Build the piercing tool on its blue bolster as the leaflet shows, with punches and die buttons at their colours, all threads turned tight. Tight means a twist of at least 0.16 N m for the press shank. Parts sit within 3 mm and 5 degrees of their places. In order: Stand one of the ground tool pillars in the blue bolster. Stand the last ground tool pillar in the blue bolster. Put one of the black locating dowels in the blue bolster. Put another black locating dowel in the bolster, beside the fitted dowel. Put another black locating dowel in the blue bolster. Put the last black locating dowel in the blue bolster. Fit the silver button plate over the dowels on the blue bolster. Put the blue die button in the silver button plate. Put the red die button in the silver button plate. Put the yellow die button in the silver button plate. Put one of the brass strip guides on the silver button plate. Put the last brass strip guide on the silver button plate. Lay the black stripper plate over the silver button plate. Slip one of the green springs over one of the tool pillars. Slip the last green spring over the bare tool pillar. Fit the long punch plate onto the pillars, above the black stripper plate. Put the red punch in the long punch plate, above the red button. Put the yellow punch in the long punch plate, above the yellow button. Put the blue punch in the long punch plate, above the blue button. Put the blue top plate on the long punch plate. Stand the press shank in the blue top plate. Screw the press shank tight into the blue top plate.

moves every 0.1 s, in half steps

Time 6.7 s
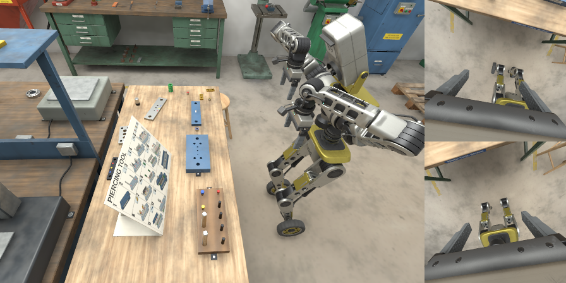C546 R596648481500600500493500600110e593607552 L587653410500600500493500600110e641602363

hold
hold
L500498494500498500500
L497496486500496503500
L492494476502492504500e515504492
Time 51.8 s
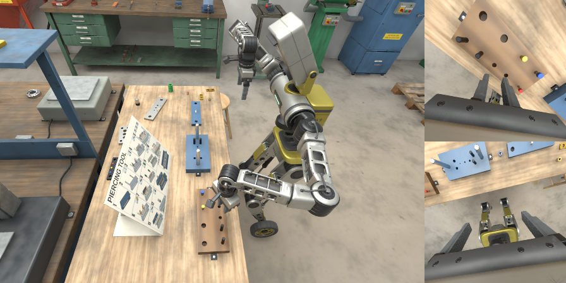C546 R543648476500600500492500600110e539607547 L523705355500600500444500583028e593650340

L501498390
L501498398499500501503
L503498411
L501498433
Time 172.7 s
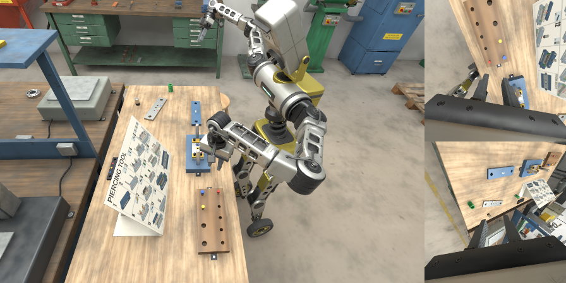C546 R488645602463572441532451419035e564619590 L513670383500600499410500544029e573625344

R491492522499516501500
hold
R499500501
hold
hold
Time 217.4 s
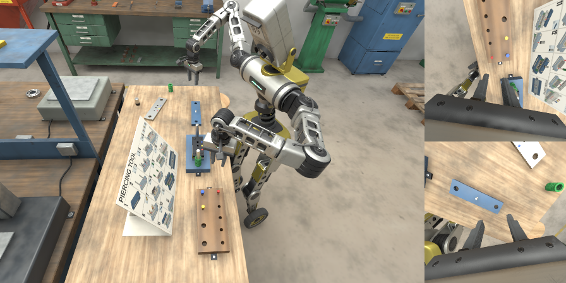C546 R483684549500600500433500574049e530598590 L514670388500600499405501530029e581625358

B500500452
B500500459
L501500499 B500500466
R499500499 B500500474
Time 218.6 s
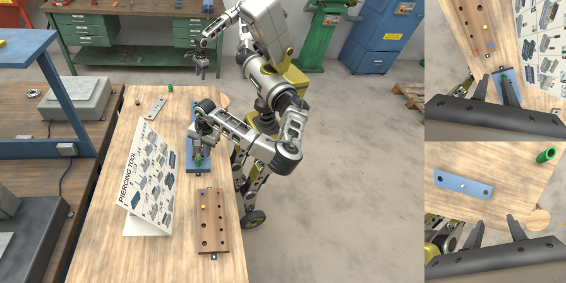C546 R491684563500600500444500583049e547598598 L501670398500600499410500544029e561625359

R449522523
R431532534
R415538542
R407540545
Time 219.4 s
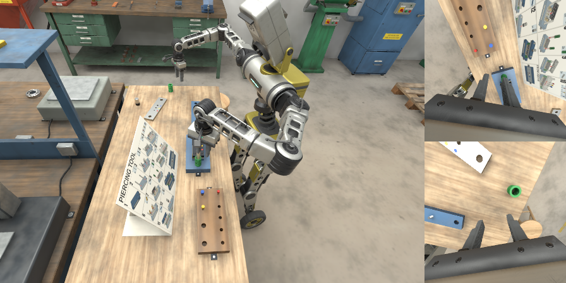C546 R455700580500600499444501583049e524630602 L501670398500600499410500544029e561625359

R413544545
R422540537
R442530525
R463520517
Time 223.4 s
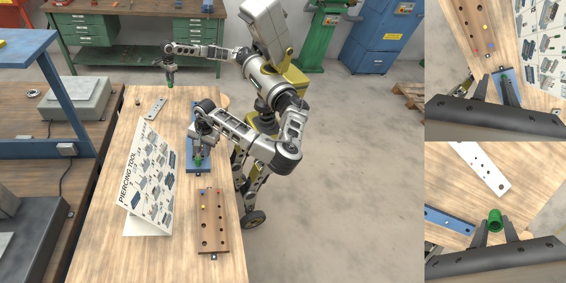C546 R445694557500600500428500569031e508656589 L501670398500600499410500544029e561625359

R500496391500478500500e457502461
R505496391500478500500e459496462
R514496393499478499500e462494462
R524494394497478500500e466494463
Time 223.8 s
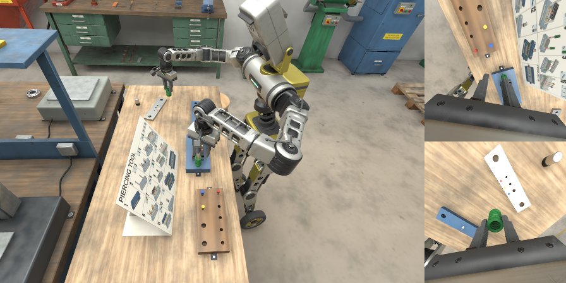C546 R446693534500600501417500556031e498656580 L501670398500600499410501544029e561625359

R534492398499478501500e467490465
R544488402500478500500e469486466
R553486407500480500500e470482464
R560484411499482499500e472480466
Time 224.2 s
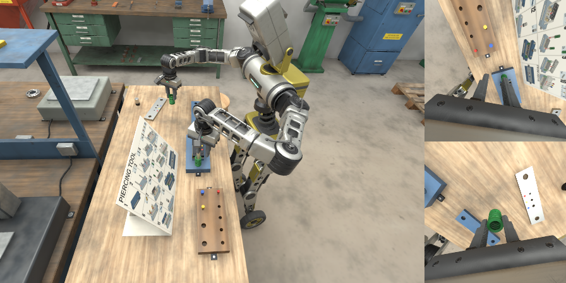C546 R455691513500600501409499542031e492653572 L501670398500600499410500544029e561625359

R567484415499482499500e473482464
R569484416499482499500e471476460
R569482416500482500500e470472453
R569482419500482500500e469472442
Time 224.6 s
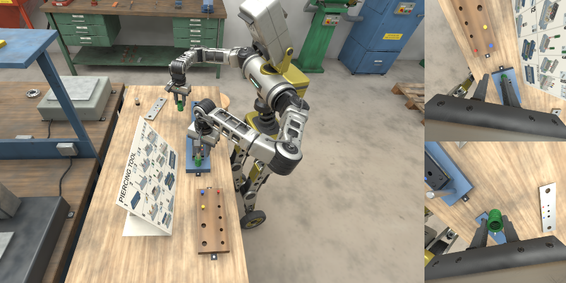C546 R470687495500600500405500530031e486648563 L501670398500600499410500544029e561625359

R569482419499482499500e470470435
R569484416499482499500e471472428
R567484418500482500500e475478420
R562484427500484500500e481470426
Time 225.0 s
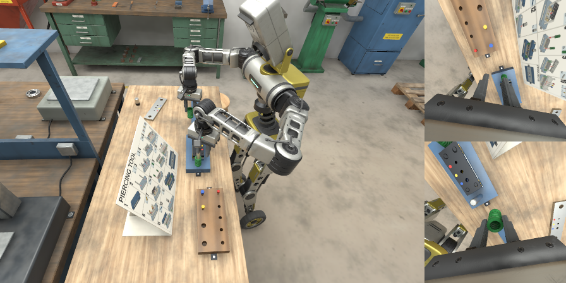C546 R484684477500600500401500517031e480643548 L501671398500600499410501544029e561625359

R554488438499486499500e489470433
R536500457499492499500
R519512477499496499500
R508512491
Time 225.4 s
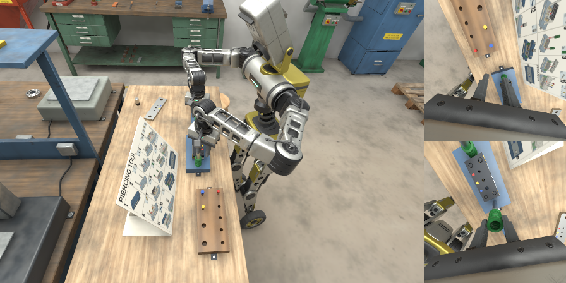C546 R492684468500600500401500510031e478640538 L501670398500600499410500544029e561625359

R503504497500498500500
hold
hold
hold
R496502502
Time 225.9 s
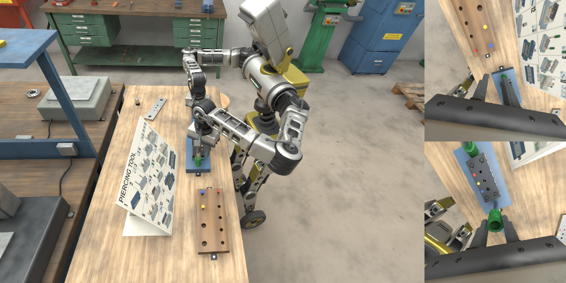C546 R493684467500600500400500510031e478640537 L501670398500600499410500544029e561625359

R494506500
R497508500
R499510499
R500510500
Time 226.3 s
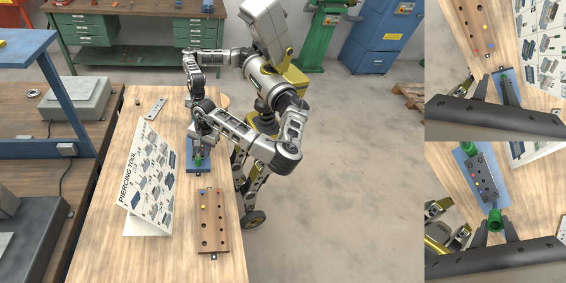C546 R492686467500600500400500510031e478641538 L501670398500600499410500544029e561625359

R500510500
R500508500
R500510500
R500510500
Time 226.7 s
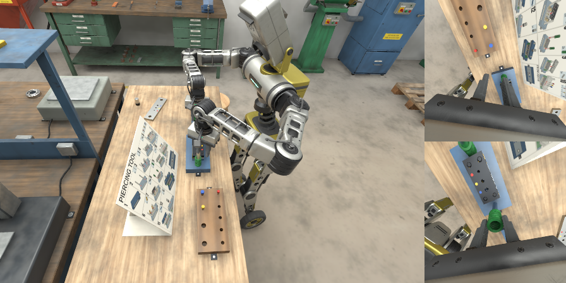C546 R492688467500600500400500510031e478642538 L501670398500600499410500544029e561625359

R500508500
R500504500
hold
hold
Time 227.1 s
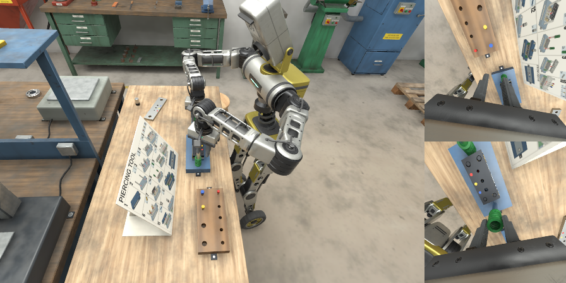C546 R492689467500600500400500510031e478643538 L501670398500600499410500544029e561625359

R500512500
R500524500
R500536500
R500544500
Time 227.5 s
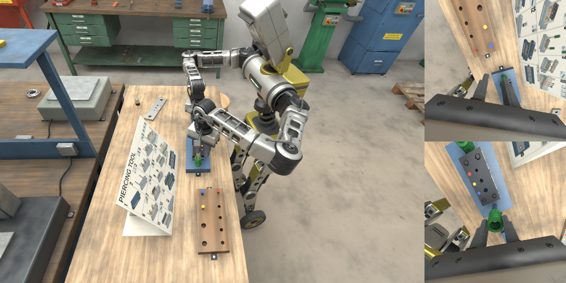C546 R492694467500600500400500510031e478645538 L501670398500600499410500544029e561625359

R500548500
R499546501
R500546500
R500546500
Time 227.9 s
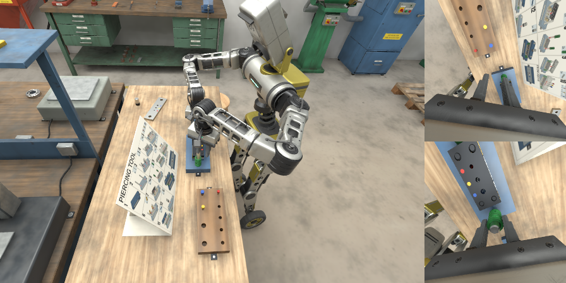C546 R492704468500600500400500510031e479650539 L501670398500600499410500544029e561625359

R500538500
R500526500
R500518500
R500514500
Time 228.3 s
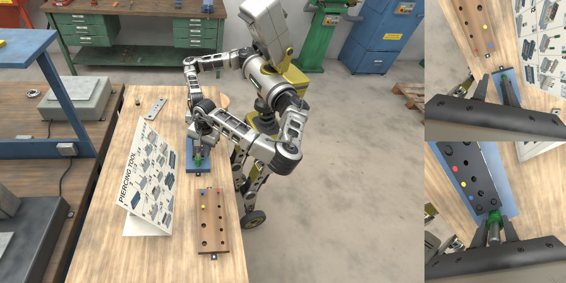C546 R492711467500600500400500510031e480654539 L501670398500600499410500544029e561625359

R500508500
R500502500500500500512
R500500500
hold
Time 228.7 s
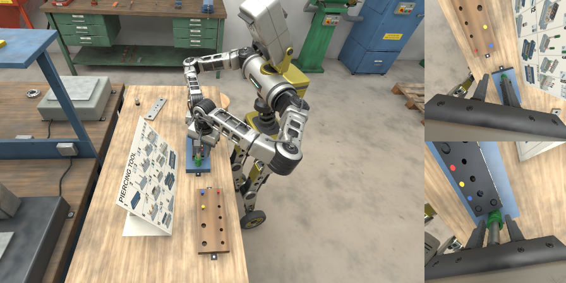C546 R492712467500600500400500510043e480654539 L501670398500600499410500544029e561625359

hold
R500498500
R500484500
R500468500
R500452500
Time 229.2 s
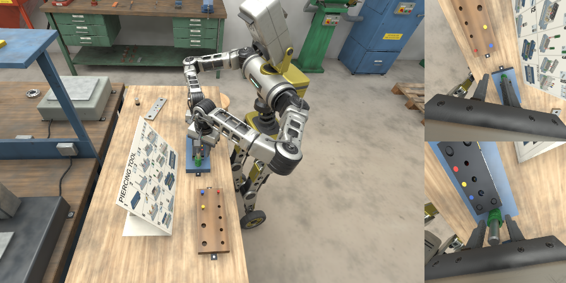C546 R492709468500600500400500510043e480653539 L501670398500600499410500544029e561625359

R500442500e493466496
R500436500
R499438501500500500503
R488450513500502500500
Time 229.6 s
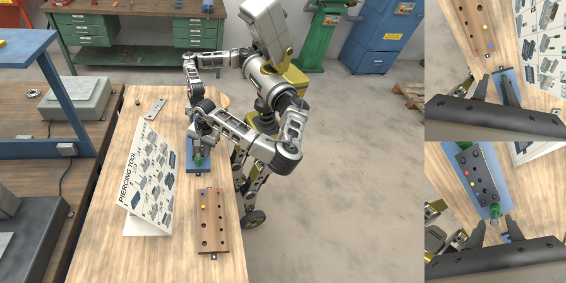C546 R492696468500600500400500510046e479646538 L501670398500600499410500544029e561625359

R471468528500502500505
R450484549500502500500
R435496565500504500507
R423500576500506500500
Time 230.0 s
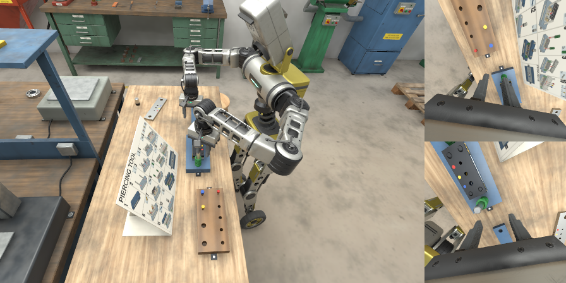C546 R482691477500600500401500512058e480643549 L501670398500600500410500544029e561625359

R420500578500506500507
R418500580
R418500580501504501507
R418500580501506501500e520488549
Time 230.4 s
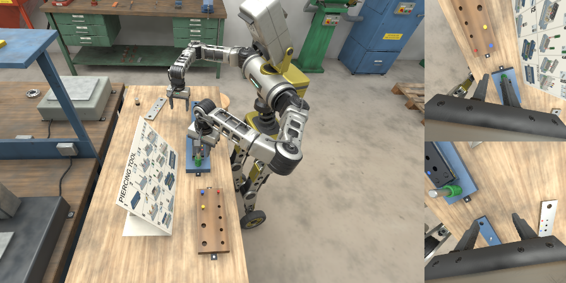C546 R465691494500600500401500515072e485643563 L501670398500600500410500544029e561625359

R418502580500506500506e520488543
R420508578500504500500e517496532
R421516577501504501500e512498522
R423530576501506501500
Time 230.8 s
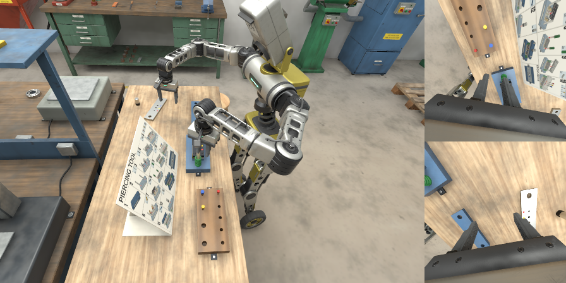C546 R448693511500600500402500519078e488641570 L501670398500600499410500544029e561625359

R425542575
R429554571500504500500
R431558567501504501500
R437558559501504501500
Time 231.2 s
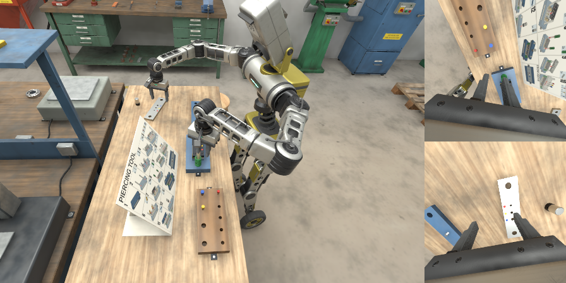C546 R433703526501600500402501522078e489644571 L501670398500600499410500544029e561625359

R446552553500504503500
R459538539
R473526524
R486512509
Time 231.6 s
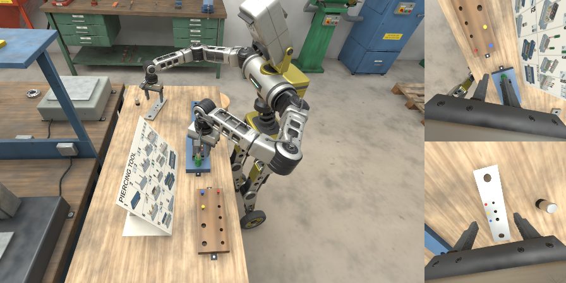C546 R424712535500600500403500524078e487648568 L501670398500600499410500544029e561625359

R496504502500502500500
hold
hold
R501510499
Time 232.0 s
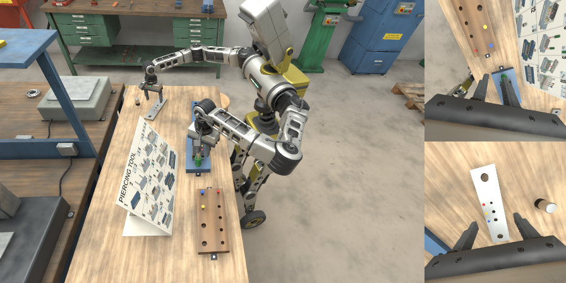C546 R423712535500600500403500524078e487648567 L501670398500600499410500544029e561625359

R501524499
R503540497
R504548496
R503548497
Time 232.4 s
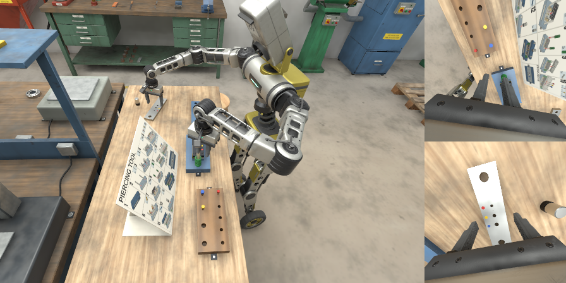C546 R424720535500600500403500525078e487651566 L501670398500600499410500544029e561625359

R500542497
R501534499
R500526500
R500516500e498500496
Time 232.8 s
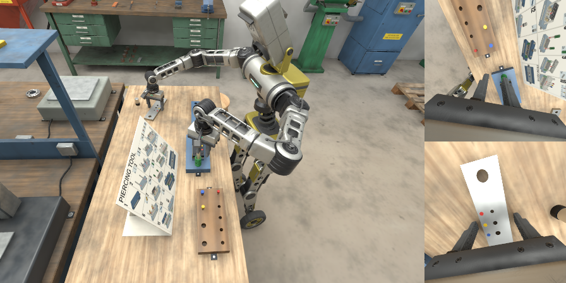C546 R424727535500600500403500524078e487654564 L501670398500600499410500544029e561625359

hold
hold
hold
R501500501500500500460
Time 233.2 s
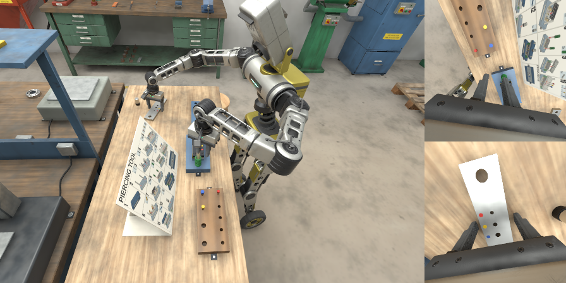C546 R424728534500600500403500524078e487654563 L501670398500600499410500544029e561625359

R500500500500500500460
R500500500500500500460
R500500500500500500490
R500500500500500500490
R500500500500500500490
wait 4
R500490500
R500480500
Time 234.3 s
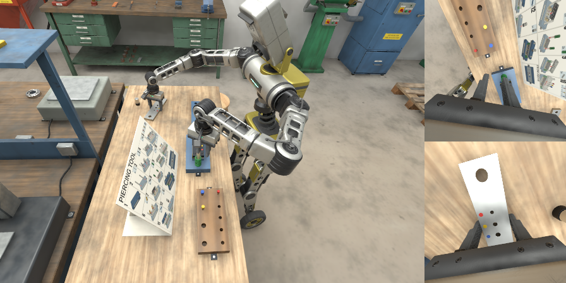C546 R424728535500600500403500524058e487654564 L501671398500600499410500544029e561625359

R499462499
R497444497
R497428497
R501414499
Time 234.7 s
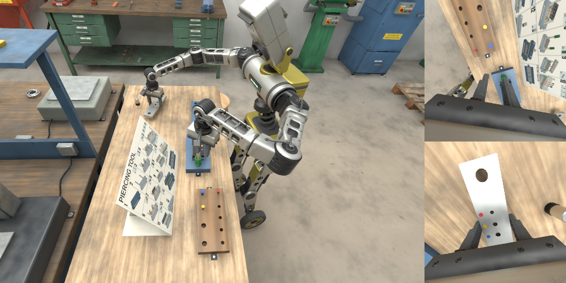C546 R424720535500600500403500524058e487651566 L501670398500600499410501544029e561625359

R503400494
R509398487499498501500
R525408466500496500500
R544422446500494500500e502472510
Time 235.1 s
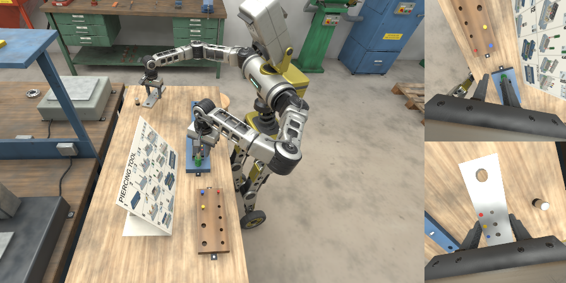C546 R426701532500600500403500523058e488644569 L501670398500600499410501544029e561625359

R559448427500492500500e502478507
R564470418500492500500e499488499
R568484414500490500500e494500489
R567484412499490499500e489502479
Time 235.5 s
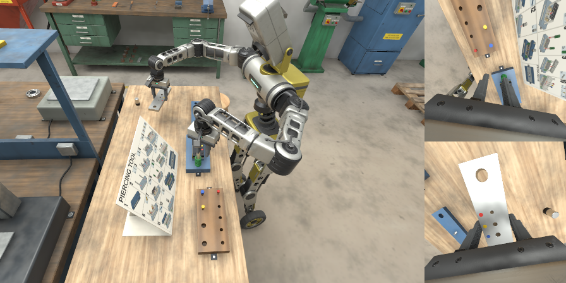C546 R439695515499600501402499518058e487641569 L501670398500600499410501544029e561625359

R570488412499490499500e486500474
R568486414500490500500
R568486414500490500500
R568484414500492500500
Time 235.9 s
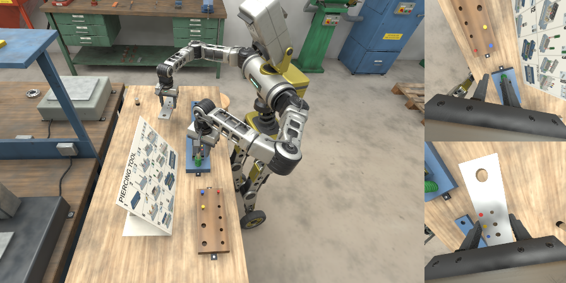C546 R453694497500600501401500511058e484642562 L501671398500600499410501544029e561625359

R568486414499492499500
R568486414497490500500
R567486415500490500500e482496434
R567486415500490500500e484498428
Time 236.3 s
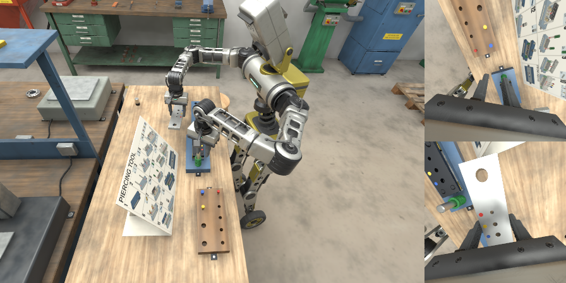C546 R467693479500600500400500505058e480643550 L501670398500600499410501544029e561625359

R568484414500490500500e487496423
R568486414499490501500e491496421
R565486421500492500500e495496422
R559486427499492499500e501498422
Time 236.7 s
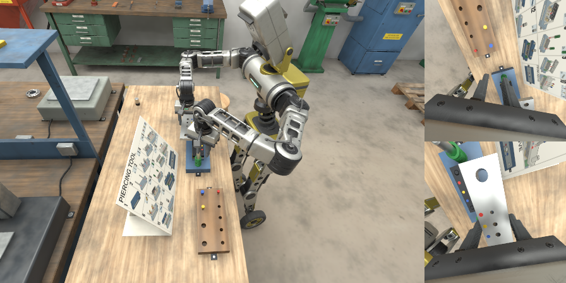C546 R482691461499600501400500498058e478643533 L501671398500600499410501544029e561625359

R552486434499492499500e504496430
R547488443e506494440
R538490453500496500500e506494452
R531494463500496500500e507496460
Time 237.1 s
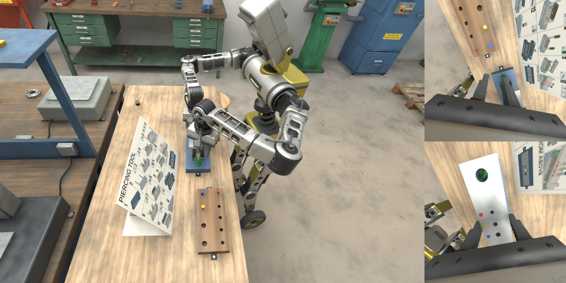C546 R492691448500600500400500494058e479643519 L501671398500600499410501544029e561625359

R517500478e505500477
R509506490499498501500e502506491
Re501506499
hold
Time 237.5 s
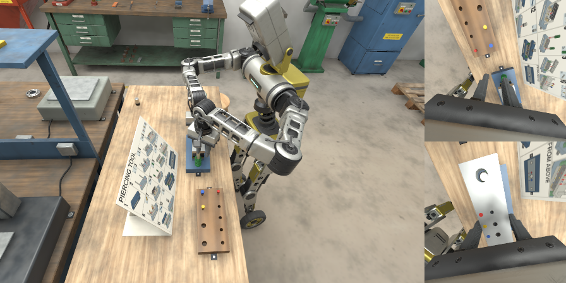C546 R494693445500600500400500492058e480644516 L501670398500600499410500544029e561625359

R500490500
hold
hold
R501496501
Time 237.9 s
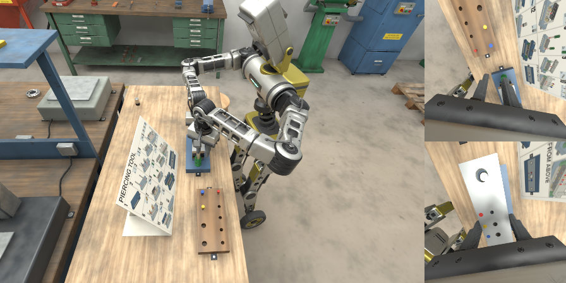C546 R494693445500600500400500492058e480644516 L501671398500600499410500544029e561625359

R500498503500502500500
R499500501
R500502500
R501504499
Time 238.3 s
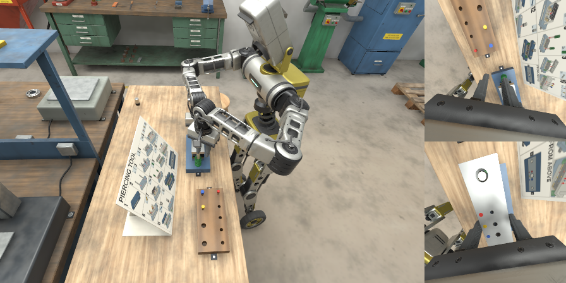C546 R494695445500600500400500493058e480645516 L501671398500600499410500544029e561625359

R503502500
R501502501
R501502501
R500502500
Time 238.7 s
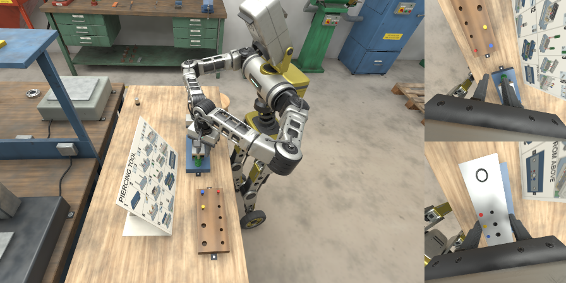C546 R494697445500600500400500493058e480647516 L501671398500600499410500544029e561625359

R500502500e500498497
R500504500e500498497
R500502500
R500502500
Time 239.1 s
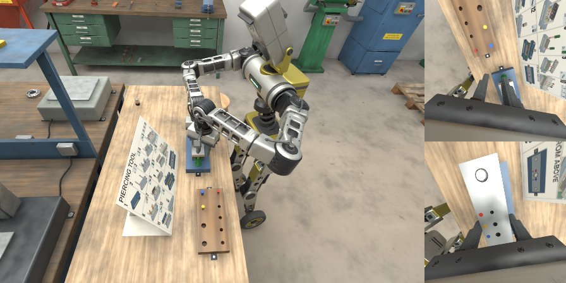C546 R494699445500600500400500493058e481647516 L501671398500600500410500544029e561625359

R501502501
R501502501
R501502501
R501504501
